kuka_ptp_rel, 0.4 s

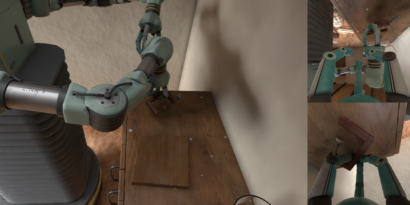R joints 80 9 -80 76 -134 102 86, 569 39 76, 8 18 -98, -62 78 9, 10, tips 0 -20 148, 5 8 142, -6 7 143. L joints 81 45 -69 84 -84 97 21, 519 141 216, -16 -74 -66, 95 7 -30, 35, tips 0 26 147, 22 -13 147, -22 -13 147. Torso joints 321. Camera 469 -588 647, 10 71 -70, 99 -6 8

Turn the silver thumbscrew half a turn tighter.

R: PTP_REL {A1 -1.21, A2 5.75, A3 2.99, A4 8.54, A5 3.92, A6 -4.88, A7 -9.83}
R: GRIP(0.0)
R: SET_middle({middle_x 0.0, middle_y 1.0, middle_z 0.0})
L: PTP_REL {A1 -2.31, A2 -0.05, A3 1.50, A4 -0.49, A5 1.19, A6 -3.80, A7 5.45}
L: GRIP(35.3)
